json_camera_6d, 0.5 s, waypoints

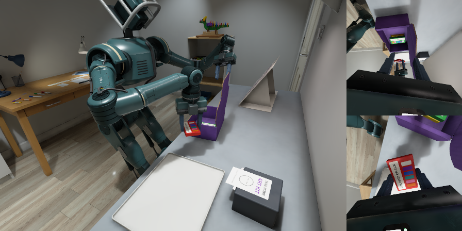R 70 47 722, 3 89 46, 99 -9 11, 58. L 258 -207 950, -20 96 -20, 76 2 -64, 50. Base. Camera 1278, -3 -89 -46
{"right": {"position": [0.070, 0.047, 0.722], "rotation": [-0.139, -0.453, 0.881, 0.990, -0.092, 0.109], "gripper": 0.058}, "left": {"position": [0.258, -0.207, 0.950], "rotation": [0.614, 0.280, 0.738, 0.764, 0.022, -0.645], "gripper": 0.050}, "base": [0.000, 0.000, 0.000]}

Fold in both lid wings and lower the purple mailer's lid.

{"right": {"position": [0.125, -0.002, 0.810], "rotation": [-0.698, -0.312, 0.645, 0.716, -0.346, 0.607], "gripper": 0.055}, "left": {"position": [0.276, -0.168, 0.905], "rotation": [0.291, 0.395, 0.871, 0.912, 0.161, -0.378], "gripper": 0.028}, "base": [0.000, 0.000, 0.000]}
